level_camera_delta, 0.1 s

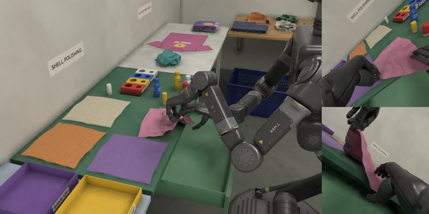R 119 773 1208, -68 71 18, -68 -71 18, 70, tips 15 4 124, 21 89 125, 4 89 125, -13 90 122, -27 90 109. L 56 660 1068, -4 100 2, 92 5 -40, 0, tips 15 -41 124, 22 -52 126, 2 -47 124, -13 -47 122, -28 -49 109. Base. Camera 1553, -1 50 87, 100 1 0

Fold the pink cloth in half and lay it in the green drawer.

R488500503500500500501t500499500i500500500m500500500r500499500l499501500 L500500500t506459476i496527486m503509495l500499500 B500500500
